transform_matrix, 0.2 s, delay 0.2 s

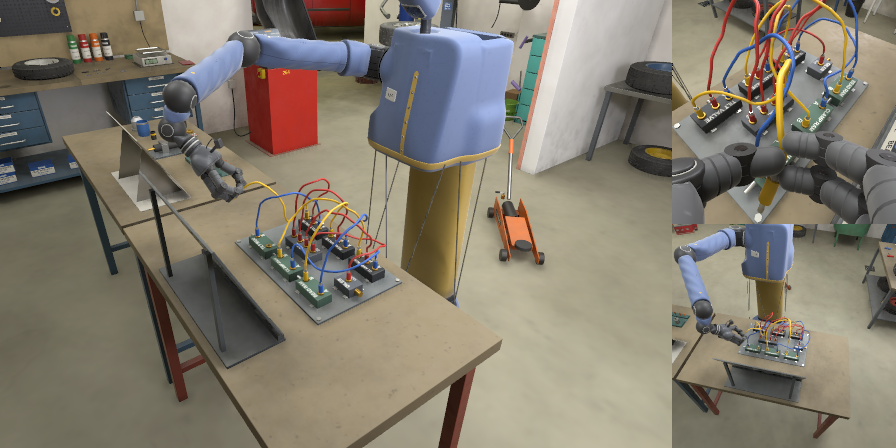R 873 85 208, -46 57 -68, 78 62 0, 0, tips 0 -10 159, 15 8 161, -15 6 159. Base. Camera 1379 1229 830, -52 -69 -51, -80 60 1
matrix: -0.420 0.784 -0.457 0.873 0.536 0.621 0.572 0.085 0.732 -0.004 -0.681 0.208; gripper: 0.000; thumb: 0.000 -0.010 0.159; index: 0.015 0.008 0.161; middle: -0.015 0.006 0.159
base: 0.000 0.000 0.000

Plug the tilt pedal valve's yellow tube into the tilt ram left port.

matrix: -0.303 0.781 -0.546 0.833 0.376 0.625 0.684 0.169 0.876 0.002 -0.483 0.143; gripper: 0.001; thumb: 0.000 0.007 0.147; index: 0.015 -0.008 0.151; middle: -0.015 -0.005 0.152
